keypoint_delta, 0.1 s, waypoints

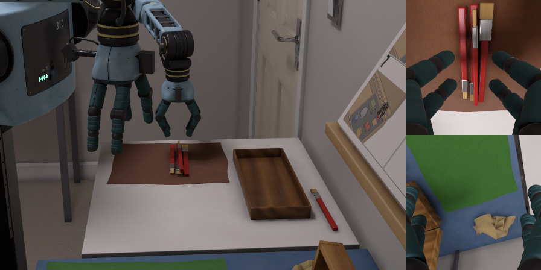R -120 355 912, 0 100 0, 27 0 96, 112, tips 19 -66 131, 19 66 131, -19 66 131, -19 -66 131. L -58 598 1536, 0 100 0, 100 0 5, 39, tips 19 27 131, 19 -28 131, -19 -28 131, -19 27 131. Base. Camera 678, 0 37 93, 100 -1 0

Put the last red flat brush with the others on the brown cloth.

R501500500499500500499500500 L500480500495501500504500500t500501500i500501501m500500500r500502500 B500500500
